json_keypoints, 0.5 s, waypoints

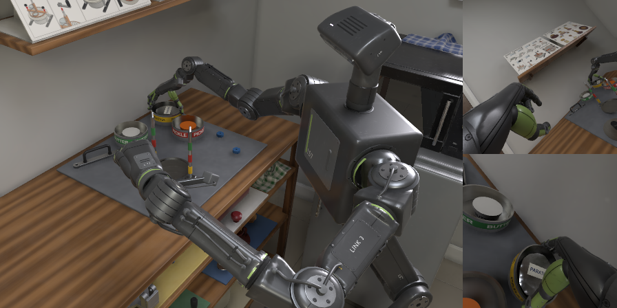R 387 -753 55, 1 0 -100, 89 -46 1, 96, tips 16 -20 119, 22 111 122, 4 110 122, -13 108 121, -28 104 102. L 541 11 343, 18 -68 -71, -19 68 -71, 23, tips 15 -20 125, 15 -74 125, 6 -43 74, -9 -40 66, -21 -39 60. Base. Camera 571 843 933, -23 -80 -56, -97 25 5
{"right": {"points": [385.5, -753.2, 174.7, 334.9, -726.9, 54.2, 438.2, -779.8, 55.2], "thumb": [15.7, -19.8, 119.0], "index": [21.5, 111.4, 121.8], "middle": [4.0, 110.4, 122.3], "ring": [-12.8, 107.5, 121.4], "little": [-28.3, 103.7, 102.4]}, "left": {"points": [519.0, 93.2, 427.6, 537.0, 26.0, 327.5, 545.1, -3.6, 358.2], "thumb": [14.7, -20.1, 124.6], "index": [15.1, -73.6, 125.4], "middle": [6.2, -43.4, 73.9], "ring": [-9.4, -39.7, 65.5], "little": [-21.1, -38.9, 59.5]}, "base": [0.0, 0.0, 0.000]}

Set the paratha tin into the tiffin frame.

{"right": {"points": [386.1, -753.6, 178.1, 334.7, -726.9, 58.1, 437.9, -779.6, 58.1], "thumb": [14.6, -6.9, 122.9], "index": [20.6, 98.4, 126.8], "middle": [4.0, 103.0, 125.7], "ring": [-12.8, 104.5, 122.5], "little": [-28.2, 101.6, 104.3]}, "left": {"points": [519.7, 92.8, 427.4, 537.6, 25.6, 327.2, 545.7, -4.0, 357.9], "thumb": [14.6, -20.2, 124.6], "index": [14.9, -74.2, 125.4], "middle": [6.1, -43.6, 73.4], "little": [-20.7, -39.0, 58.7]}, "base": [0.1, 0.4, 0.000]}
